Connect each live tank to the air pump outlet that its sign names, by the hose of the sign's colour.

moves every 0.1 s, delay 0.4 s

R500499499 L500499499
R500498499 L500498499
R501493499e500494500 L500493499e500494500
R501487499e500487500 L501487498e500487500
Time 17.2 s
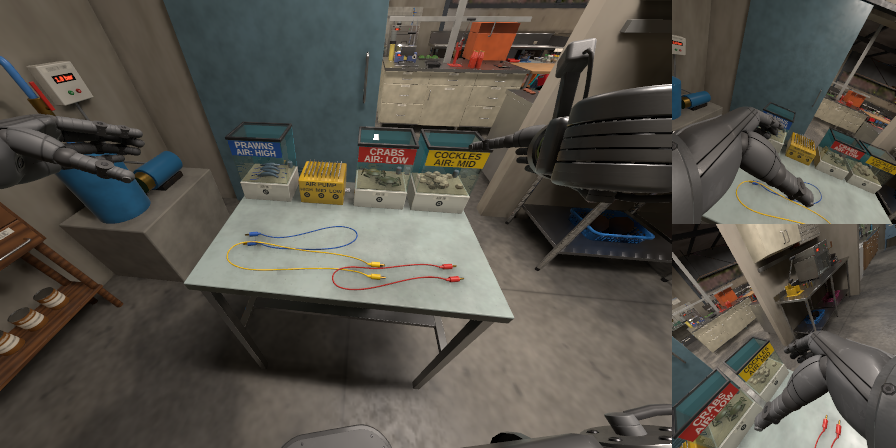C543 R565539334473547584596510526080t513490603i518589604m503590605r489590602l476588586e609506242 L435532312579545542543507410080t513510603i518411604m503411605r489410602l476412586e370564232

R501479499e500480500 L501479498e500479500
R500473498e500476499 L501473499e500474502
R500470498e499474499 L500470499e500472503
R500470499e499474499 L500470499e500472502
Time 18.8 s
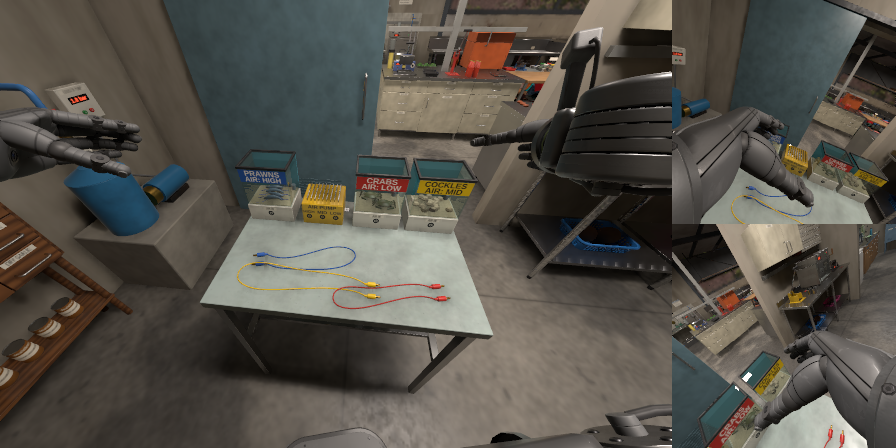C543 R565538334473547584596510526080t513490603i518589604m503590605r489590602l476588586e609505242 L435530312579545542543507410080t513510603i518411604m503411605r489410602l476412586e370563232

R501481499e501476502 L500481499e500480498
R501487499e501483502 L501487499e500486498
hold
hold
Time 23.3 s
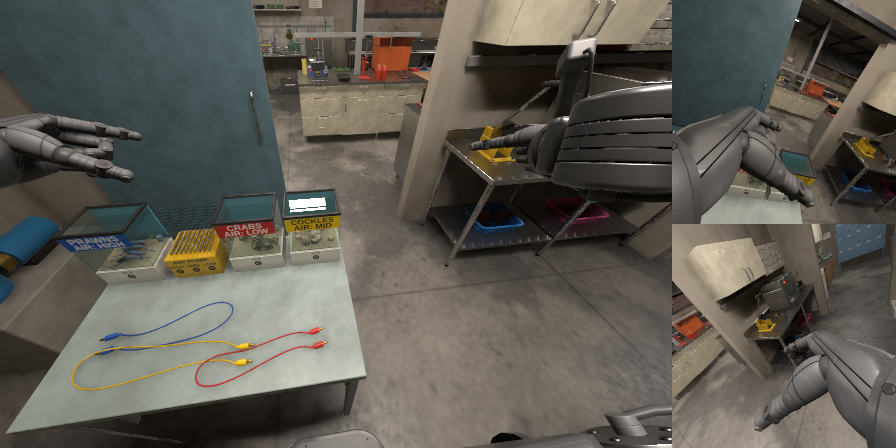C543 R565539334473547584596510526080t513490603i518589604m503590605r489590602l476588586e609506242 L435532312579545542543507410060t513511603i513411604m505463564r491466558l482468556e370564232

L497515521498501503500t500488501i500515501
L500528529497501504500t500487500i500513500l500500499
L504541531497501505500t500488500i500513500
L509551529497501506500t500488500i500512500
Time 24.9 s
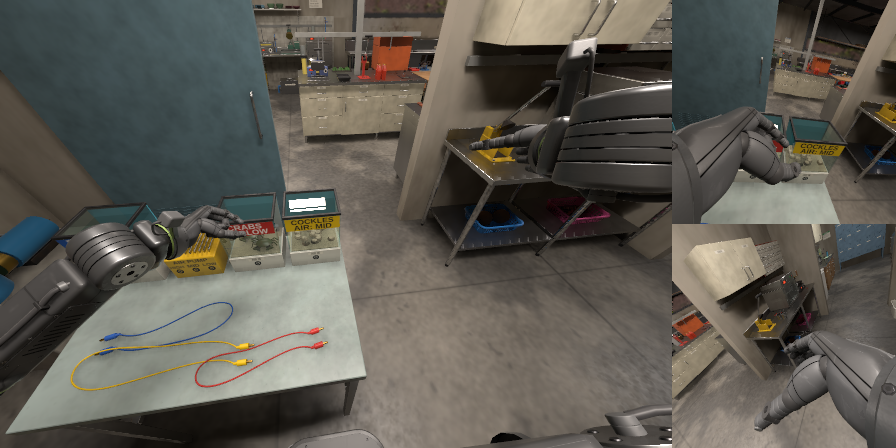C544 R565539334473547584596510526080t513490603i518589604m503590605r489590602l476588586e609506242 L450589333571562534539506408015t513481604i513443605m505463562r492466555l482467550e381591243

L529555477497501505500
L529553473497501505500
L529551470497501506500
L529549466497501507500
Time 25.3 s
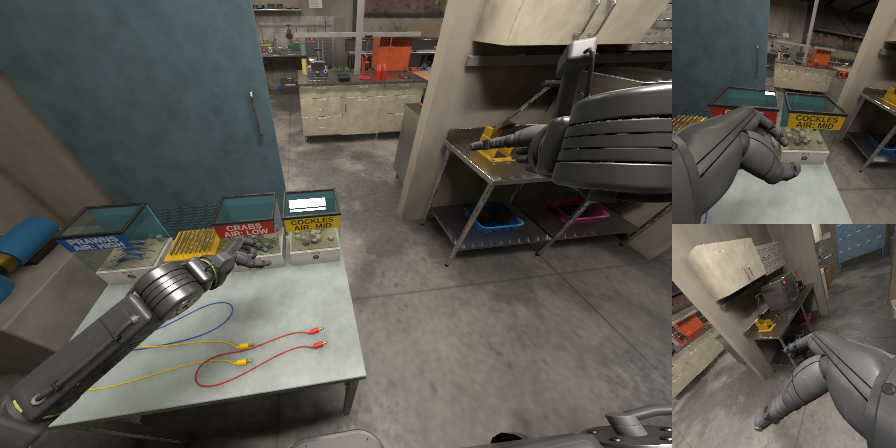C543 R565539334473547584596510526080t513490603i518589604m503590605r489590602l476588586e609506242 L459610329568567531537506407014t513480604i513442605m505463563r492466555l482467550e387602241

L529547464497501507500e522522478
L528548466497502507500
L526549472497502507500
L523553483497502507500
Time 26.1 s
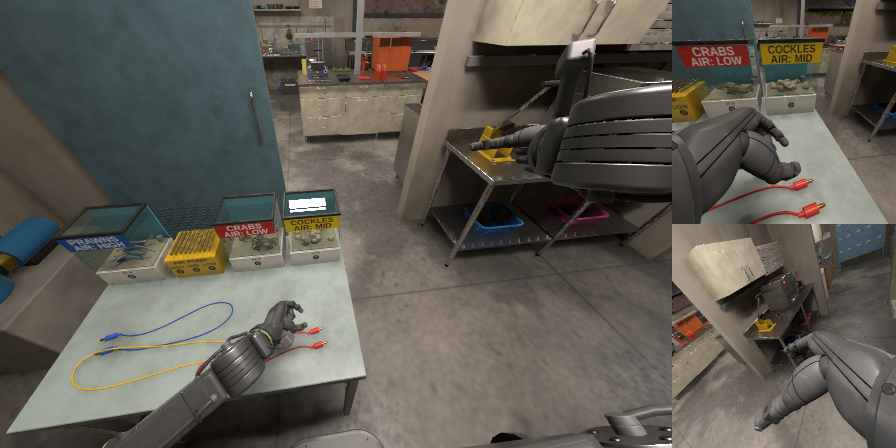C543 R565540334473547584596510526080t513490603i518589604m503590605r489590602l476588586e609506243 L479647309557578524533505406014t513480604i513442605m505463563r492466555l482467550e404620227

L501508498
hold
hold
hold
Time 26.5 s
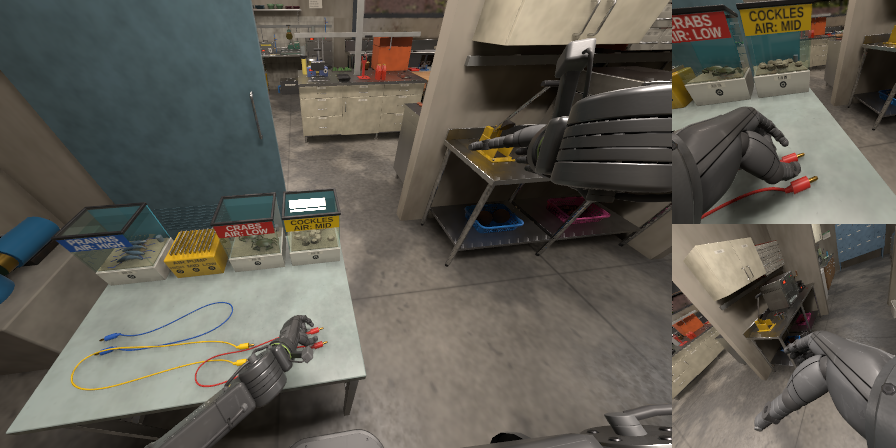C543 R565539334473547584596510526080t513490603i518589604m503590605r489590602l476588586e609506242 L483660308554581522532504405014t513480604i513442605m505463563r492466555l482467550e410623226

hold
hold
L499499499
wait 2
L497505505
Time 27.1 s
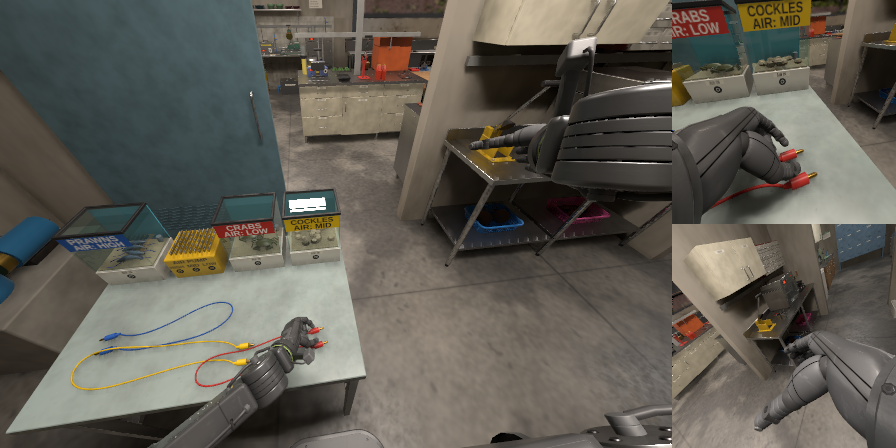C543 R565539334473547584596510526080t513490603i518589604m503590605r489590602l476588586e609506242 L483661308554581522532504406014t513480604i513442605m505463563r492466555l482467550e410623226

L496511511500500501500
L495516512
L496519509
L498518505
L499514501
L499508499
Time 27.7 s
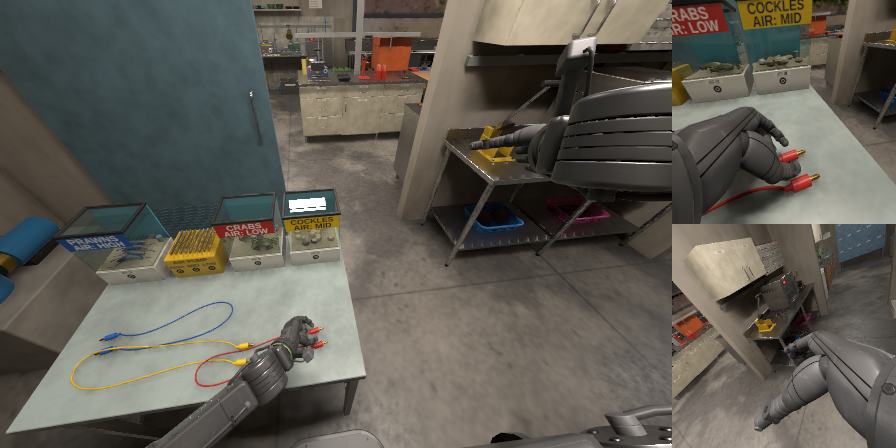C543 R565539334473547584596510526080t513490603i518589604m503590605r489590602l476588586e609506242 L482663311554581522532504406014t513480604i513442605m505463563r492466555l482467550e411624228

Lt499500500
L500503499
Lt496501500
hold
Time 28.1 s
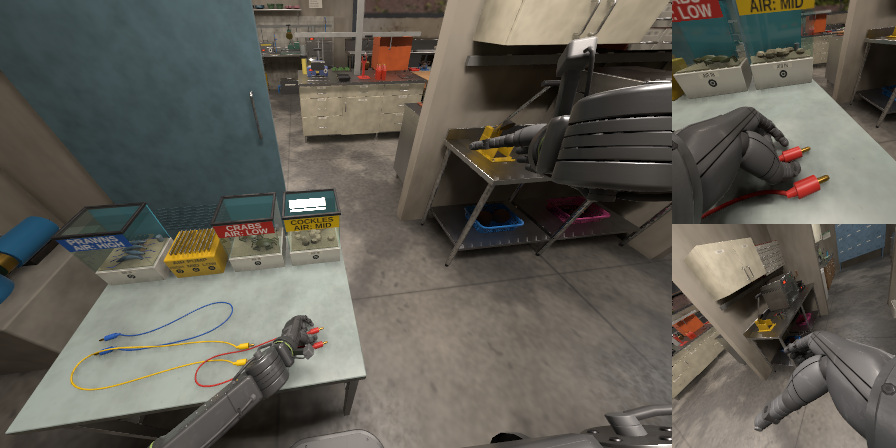C543 R565539334473547584596510526080t513490603i518589604m503590605r489590602l476588586e609506242 L481669313554581522532505405014t514479604i513442605m505463563r492466555l482467550e412624228

Lt496500500i500501500
Lt497497500i500503500
L500502500500500500500i500503500
Li500503500
Lt497497500i500504500
hold
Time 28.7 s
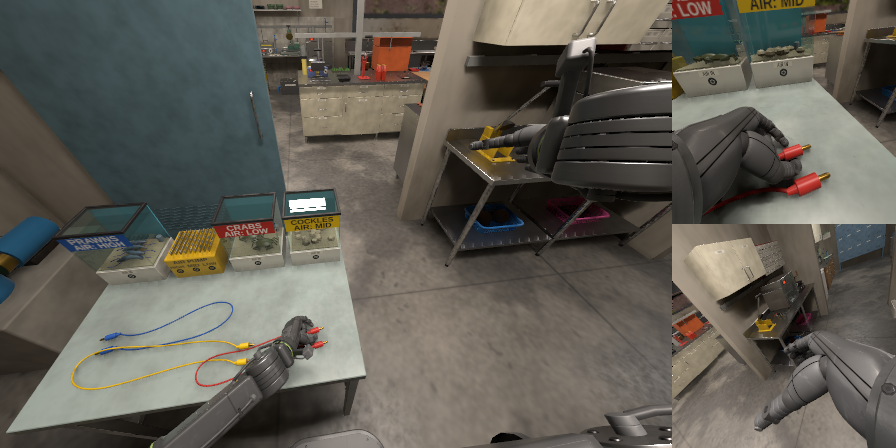C543 R565539334473547584596510526080t513490603i518589604m503590605r489590602l476588586e609506243 L481669313554581522532504405012t516478604i513443605m505463563r492466555l482467550e412624228

Lt497497500i500504500
Lt497496500i500504500
Li500504500
Lt497496500i500505500
Lt497495500i501506500
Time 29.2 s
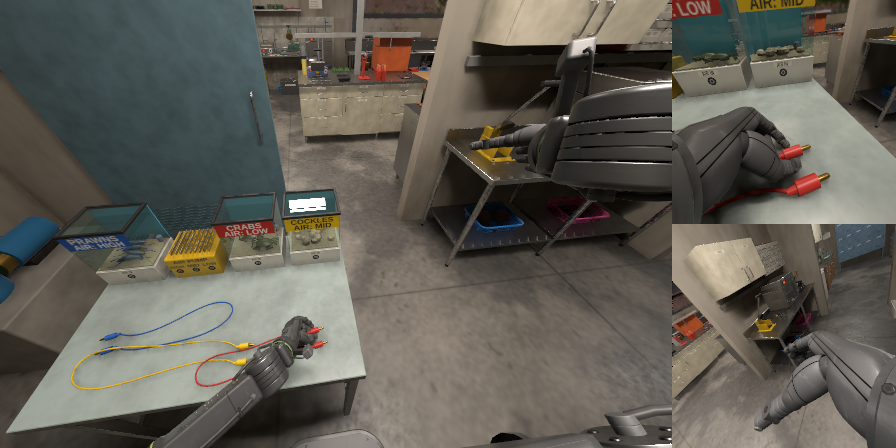C543 R565539334473547584596510526080t513490603i518589604m503590605r489590602l476588586e609506243 L481669313554581522532504405008t516476604i513447605m505463563r492466555l482467550e412624228

Lt498495498i501505498m500500499
Lt498489496i501510495m500500497r500500498l500500498
Lt498485494i502515493l501500498
L500501499i502513495m500500497r500500497l501500498
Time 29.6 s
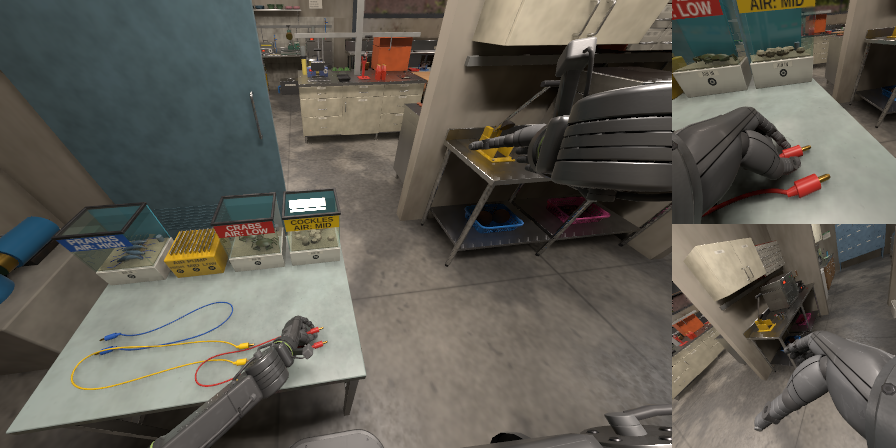C543 R565539334473547584596510526080t513490603i518589604m503590605r489590602l476588586e609506243 L481669313554581522532504405005t516474605i513449606m505463563r492466555l482467550e412624228

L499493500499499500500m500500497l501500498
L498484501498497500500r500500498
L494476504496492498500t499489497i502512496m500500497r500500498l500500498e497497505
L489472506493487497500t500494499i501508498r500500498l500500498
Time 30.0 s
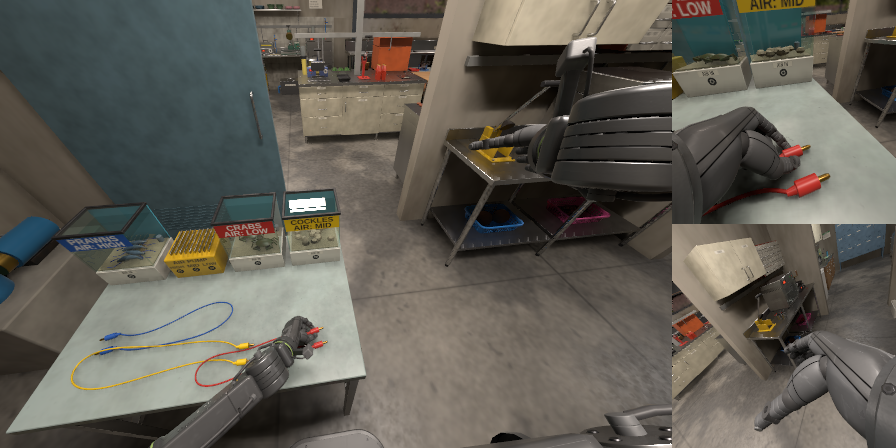C543 R565539334473547584596510526080t513490603i518589604m503590605r489590602l476588586e609506243 L481669313554581522532504405003t516473604i513451605m505463560r492466553l482467548e412624228

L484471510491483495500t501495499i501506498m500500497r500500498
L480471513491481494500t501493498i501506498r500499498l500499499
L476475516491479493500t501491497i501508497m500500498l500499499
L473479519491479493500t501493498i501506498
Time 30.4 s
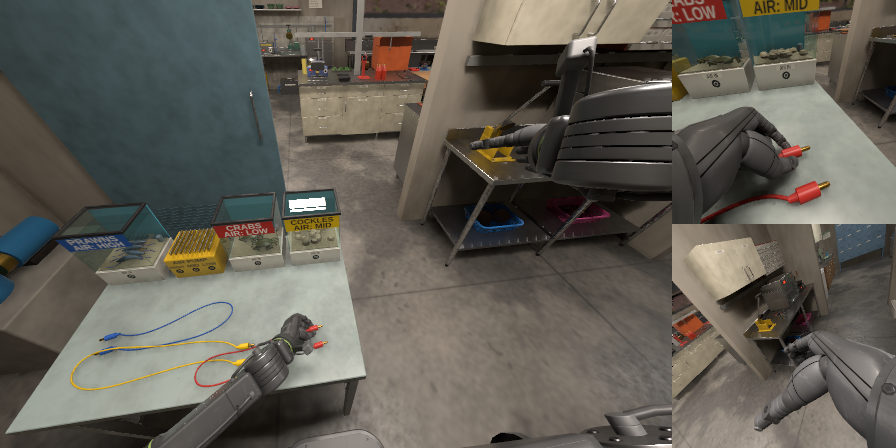C543 R565539334473547584596510526080t513490603i518589604m503590605r489590602l476588586e609506242 L480664314553581522538501407003t513473604i513450605m505463557r492466551l482467546e411624229

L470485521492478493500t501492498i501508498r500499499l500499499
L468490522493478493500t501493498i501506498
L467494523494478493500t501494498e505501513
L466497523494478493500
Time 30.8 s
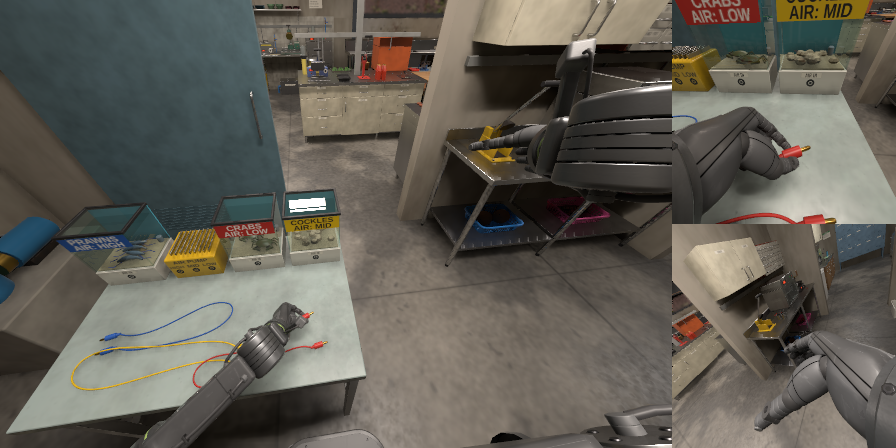C543 R565540334473547584596510526080t513490603i518589604m503590605r489590602l476588586e609506242 L473655319554580526558487420004t514473604i513450605m505463554r492466549l482466544e413624232

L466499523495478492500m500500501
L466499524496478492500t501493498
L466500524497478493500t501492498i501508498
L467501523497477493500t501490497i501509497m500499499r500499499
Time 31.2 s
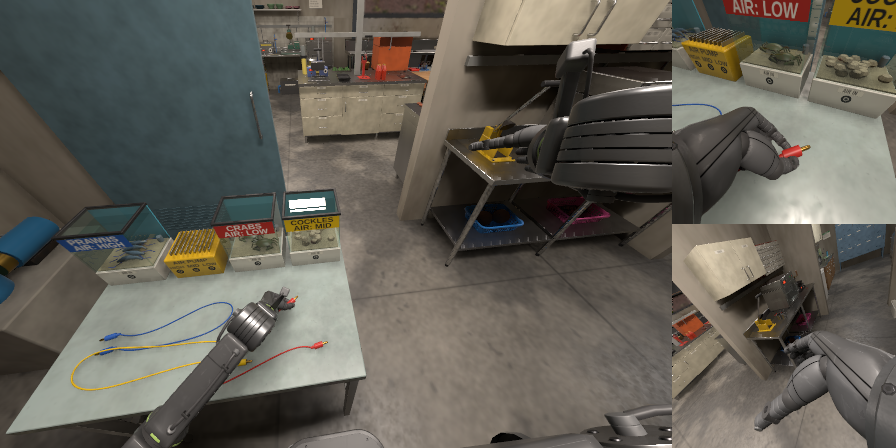C543 R565539334473547584596510526080t513490603i518589604m503590605r489590602l476588586e609506242 L462651327553578533575475439004t514473604i513450605m505463554r492465548l482465544e415625236

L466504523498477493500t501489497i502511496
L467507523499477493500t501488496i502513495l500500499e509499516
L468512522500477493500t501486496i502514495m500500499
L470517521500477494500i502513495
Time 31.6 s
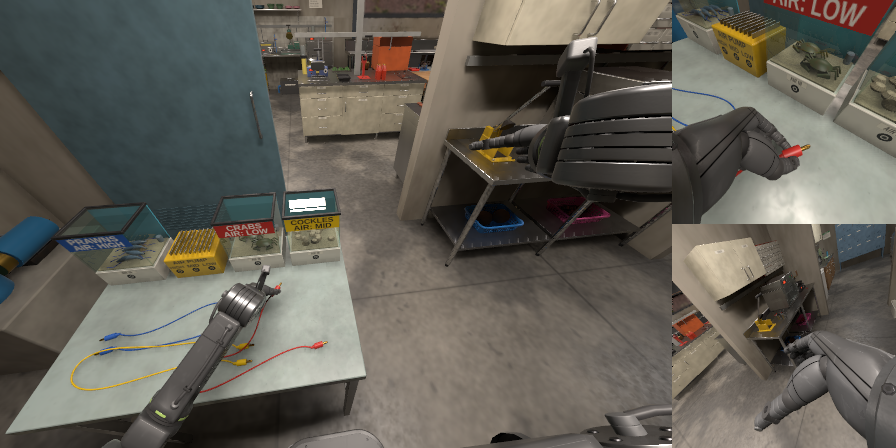C543 R565539334473547584596510526080t513490603i518589604m503590605r489590602l476588586e609506242 L450651336550575543585464462004t515473604i513450605m506463555r492465548l482465544e418625241

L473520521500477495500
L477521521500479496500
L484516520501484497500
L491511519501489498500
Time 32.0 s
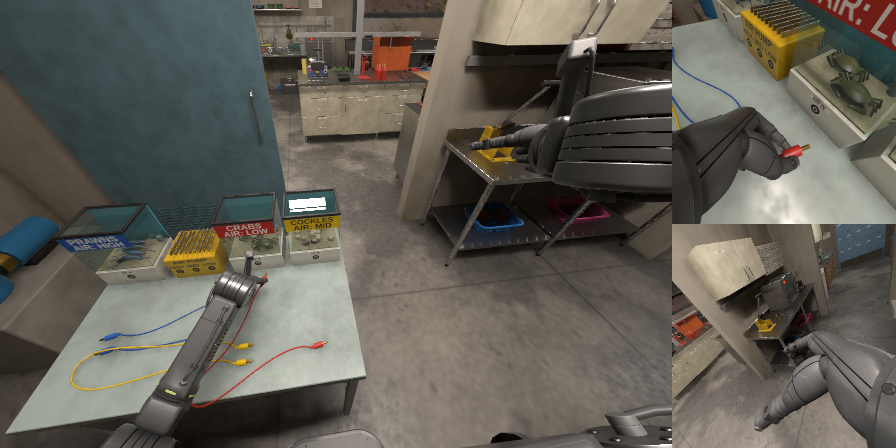C543 R565539334473547584596510526080t513490603i518589604m503590605r489590602l476588586e609506242 L438654345543571555589456488003t515472604i513450605m506462553r492464547l482465543e422625246

L496505513501494499500
L498501507
Lt502489496i502511496
L499499500t501494498i501507498
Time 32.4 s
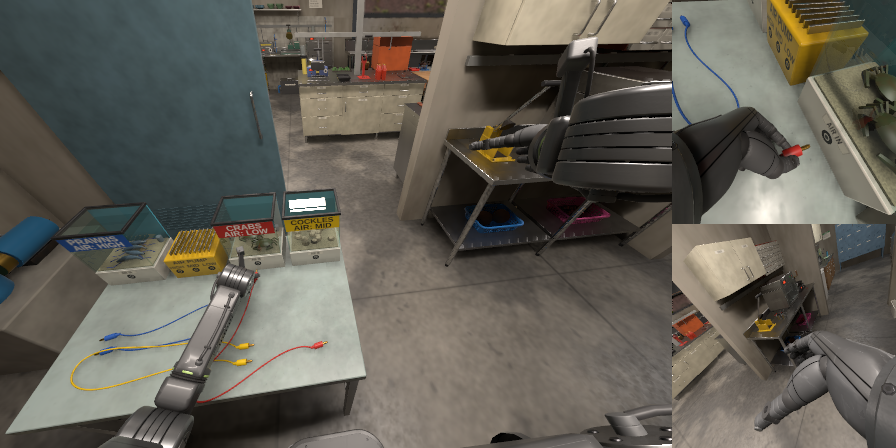C544 R565539334473547584596510526080t513490603i518589604m503590605r489590602l476588586e609506242 L431661353533569564587451508003t515472604i513450605m506462553r492464547l482465543e427624253

Lt501495498i501505498
Lm500500501r499500501l501500501
hold
hold
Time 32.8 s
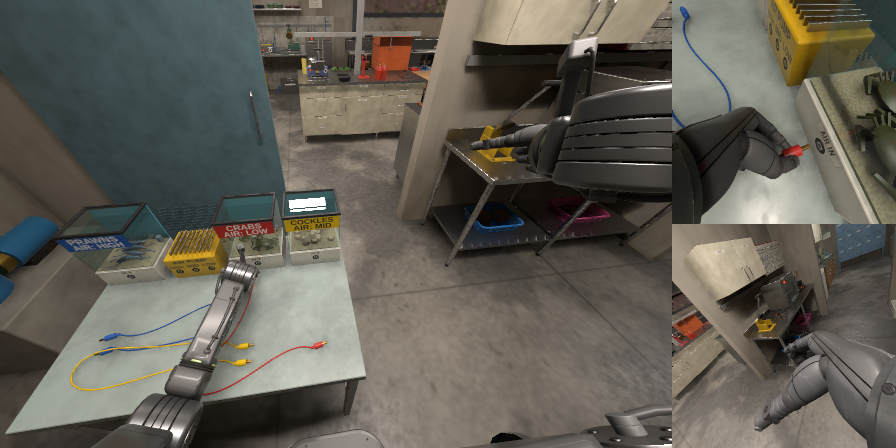C544 R565539333473547584596510526080t513490603i518589604m503590605r489590602l476588586e609506242 L430661356531569566586450511003t516472604i513450605m506462553r492464547l482465543e428623255

hold
L501499502499500500500e496496506
L501498505497501500500e494493511
L501497507497501499500e493491514
L501498506497501499500e494491513
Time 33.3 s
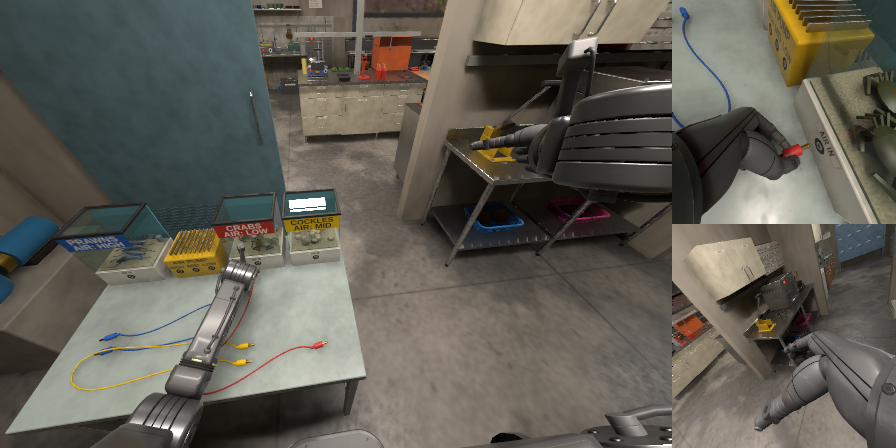C544 R565539333473547584596510526080t513490603i518589604m503590605r489590602l476588586e609506242 L430661356531569566586450511004t516473604i513450605m506462554r491464548l482465544e428623255

L501498506498501499500
L500499505
L499499504
L499499502
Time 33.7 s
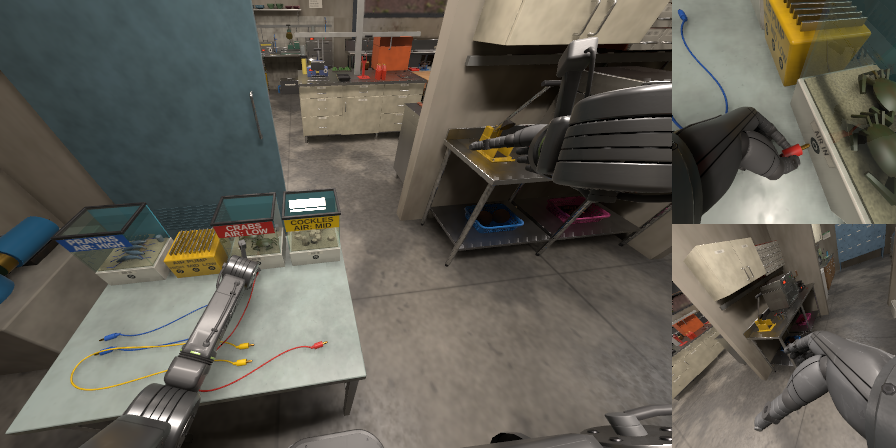C544 R565539333473547584596510526080t513490603i518589604m503590605r489590602l476588586e609506242 L431661358532571563586450512004t516473604i513450605m506462554r491464548l482465544e426621259

L499499501
hold
hold
L498500500502503500500t500493498i501508498m500501501
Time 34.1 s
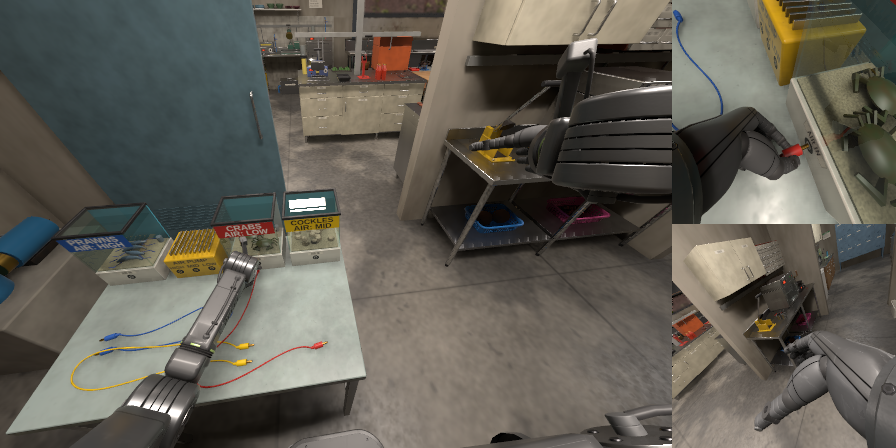C544 R565540333473547584596510526080t513490603i518589604m503590605r489590602l476588586e609506242 L430661360533571562586450512004t516473604i513450605m506462554r491464548l482465544e426620261

L497501500503506501500t501489497i502511496
L497501501t501489497i502512496m500500499
L498500502502503500500r500500499l500500499
L499499504t502487496i502513495
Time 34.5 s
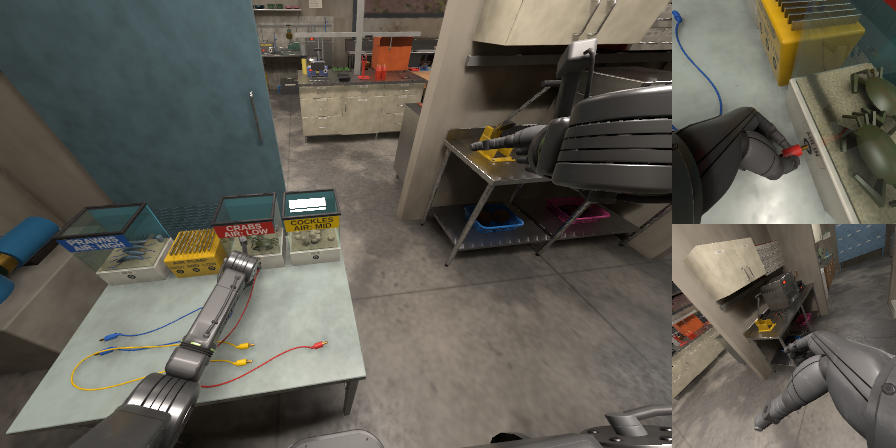C543 R565540333473547584596510526080t513490603i518589604m503590605r489590602l476588586e609506242 L430661361533571562586450511004t516473604i513450605m506462554r491464548l482465544e426620261

L500499506t502484495i502515494
Lt503482494i503518493
L500499505t504480492i504521491
Lt504478490i505523489
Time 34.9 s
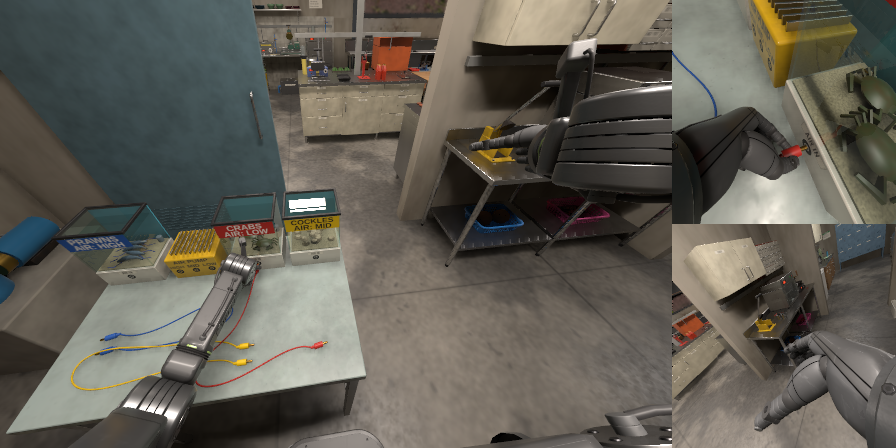C543 R565539334473547584596510526080t513490603i518589604m503590605r489590602l476588586e609506242 L430661361536570562587450506003t515472604i513450605m506462553r491464547l482465543e425620260

Lt503475488i505526487
hold
hold
Lt504476489
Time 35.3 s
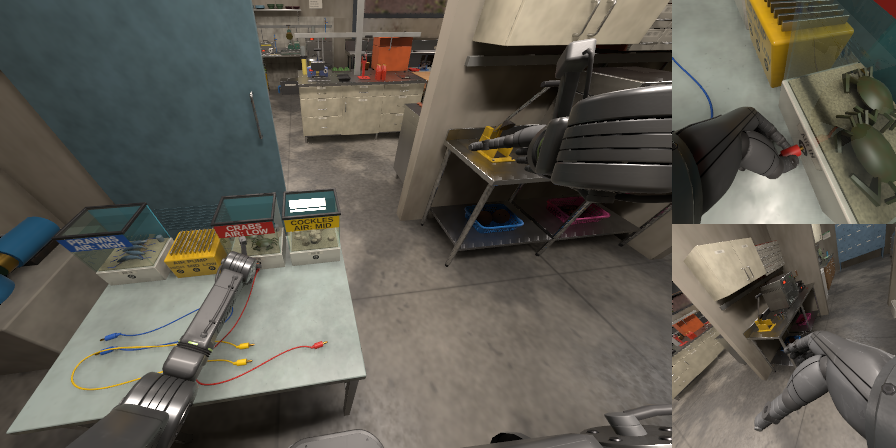C543 R565540334473547584596510526080t513490603i518589604m503590605r489590602l476588586e609506242 L430661363536570562587450505002t515471604i513450605m506462553r491464547l482465543e425619262

Lt503482493i504520491
L499500499t501494498i501507498
L499500498t500501500i500499500
Lt500501500i500499500
L500500497501499500500t500501500i500498500
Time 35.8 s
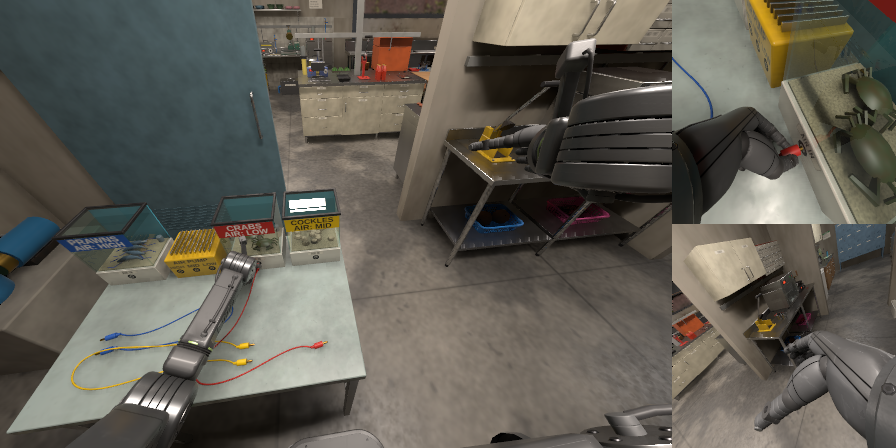C543 R565540334473547584596510526080t513490603i518589604m503590605r489590602l476588586e609506243 L430661363536570562587450505002t515471604i513450605m506462553r491464547l482465543e425619262

L501501494505495501500t500501500i500498500
L502502490511490501500t500501500
L503503487515486501500
L504502487515486501500
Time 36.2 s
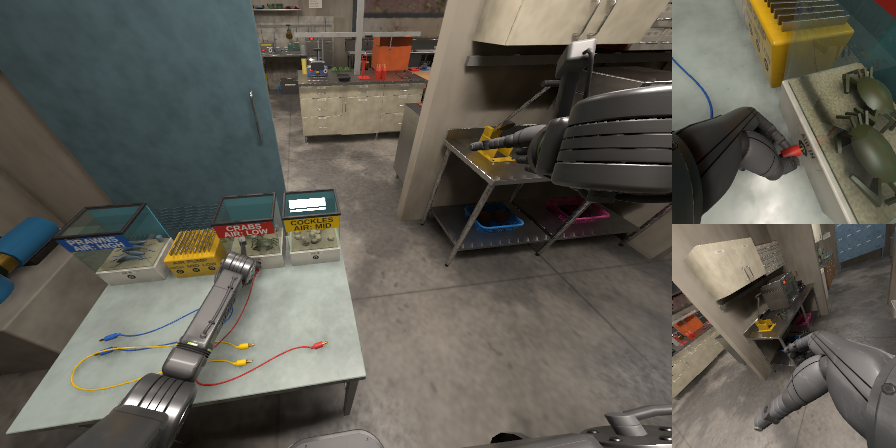C544 R565540334473547584596510526080t513490603i518589604m503590605r489590602l476588586e609506242 L430661362536569563587450506006t515474604i513448605m506462553r491464547l482465543e425619260

L503502491511490501500
Lm500500501r500501501l500500501
L500500499502498500500t499501500i500499500m500501504r500501504l501502502
Lr500501503l501502504
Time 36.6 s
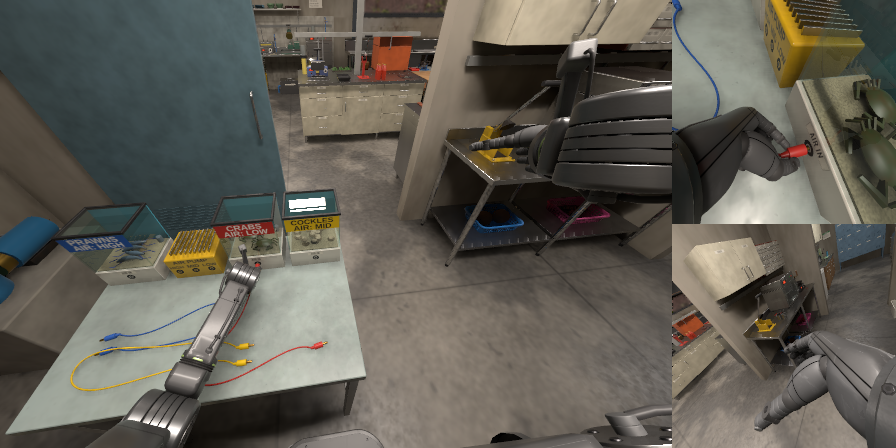C544 R565540333473547584596510526080t513490603i518589604m503590605r489590602l476588586e609506242 L430662359525560576586450510007t515475604i513446605m506462553r491464547l482465543e428624254

Lt498501500m500501506r500501506l500501503
Ll500500502
Lm500500504l500500501
Lr500500502l501500501
